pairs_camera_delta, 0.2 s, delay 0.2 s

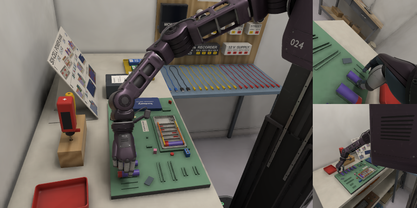R -81 192 693, -7 83 56, 20 56 -81, 14, tips 12 21 104, 13 59 106, 5 37 62, -9 34 55, -18 33 50. Base. Camera 603, 7 -83 -55

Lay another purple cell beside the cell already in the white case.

position x=-2 y=+1 z=+5 rotation rx=-0.5 ry=+0.1 rz=-0.2 grip=+1 thumb thumb_x=+0 thumb_y=+0 thumb_z=+0 index index_x=+0 index_y=-1 index_z=+0 middle middle_x=+0 middle_y=+0 middle_z=+0 ring ring_x=+0 ring_y=+0 ring_z=+0 little little_x=+1 little_y=+0 little_z=-1 | base forward=+0 left=+0 turn_left=+0.0
